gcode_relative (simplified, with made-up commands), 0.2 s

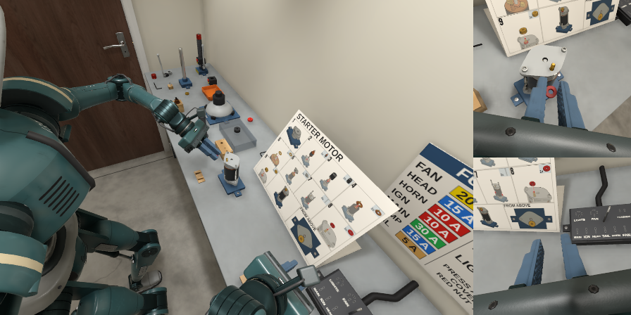R 533 -331 197, 75 19 -64, 24 -97 -1, 24. L 491 101 155, 59 -49 -65, -64 -77 0, 15. Base. Camera 352 -404 673, 28 64 -71, 93 -37 3

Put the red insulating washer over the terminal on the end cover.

T2 G91 G1 X7.1 Y-3.8 Z12.8 A0.0 B0.1 C0.7 S12.8
